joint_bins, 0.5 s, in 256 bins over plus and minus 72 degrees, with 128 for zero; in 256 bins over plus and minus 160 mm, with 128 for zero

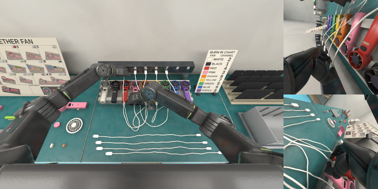R joints 37 19 -61 90 55 -58 -42, 461 46 86, 19 0 -98, -2 100 -1, 3, tips 15 28 91, 15 48 92, 5 37 53, -8 36 46, -19 35 42. L joints 50 33 -61 74 80 -34 -84, 650 112 153, 66 -2 -75, 1 100 -2, 5, tips 15 -27 90, 16 -51 92, 5 -38 53, -8 -36 47, -18 -35 42. Torso joints 817. Base. Head 0 56. Camera 126 1 695, 56 0 -83, 0 -100 0

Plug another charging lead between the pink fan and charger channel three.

128 124 127 113 134 134 116 0 128 131 127 129 125 126 128 128 128 128 128 128 128 128 128 129 124 129 120 133 127 121 0 128 128 128 128 128 128 128 128 128 128 128 128 128 128 128 128 128 128 128 128 128
